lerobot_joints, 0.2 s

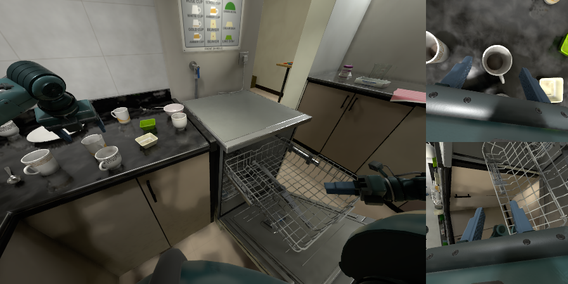R joints 19 109 -75 94 16 58 109, 304 -485 800, 55 67 -51, 3 -62 -78, 45. L joints 86 45 -68 89 60 -95 58, 599 292 966, 46 18 -87, 36 -93 -1, 84. Torso joints 282. Base. Head -14 37. Camera 114 -21 1225, 78 -19 -60, -24 -97 0
{"right_j1.pos": 19.4, "right_j2.pos": 109.4, "right_j3.pos": -75.3, "right_j4.pos": 93.9, "right_j5.pos": 16.0, "right_j6.pos": 57.8, "right_j7.pos": 109.5, "right_grip.pos": 41, "left_j1.pos": 86.2, "left_j2.pos": 44.8, "left_j3.pos": -68.0, "left_j4.pos": 89.1, "left_j5.pos": 60.2, "left_j6.pos": -95.1, "left_j7.pos": 58.5, "left_grip.pos": 76, "t1.pos": 282.3, "forward.pos": 0.0, "left.pos": 0.0, "turn_left.pos": 0.0, "pan.pos": -14.0, "tilt.pos": 36.9}

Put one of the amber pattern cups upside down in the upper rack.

{"right_j1.pos": 19.5, "right_j2.pos": 109.3, "right_j3.pos": -75.3, "right_j4.pos": 93.8, "right_j5.pos": 16.1, "right_j6.pos": 57.8, "right_j7.pos": 109.4, "right_grip.pos": 41, "left_j1.pos": 84.1, "left_j2.pos": 44.5, "left_j3.pos": -68.6, "left_j4.pos": 87.9, "left_j5.pos": 58.8, "left_j6.pos": -92.6, "left_j7.pos": 58.4, "left_grip.pos": 76, "t1.pos": 282.3, "forward.pos": -0.1, "left.pos": 0.0, "turn_left.pos": 0.0, "pan.pos": -13.9, "tilt.pos": 36.9}
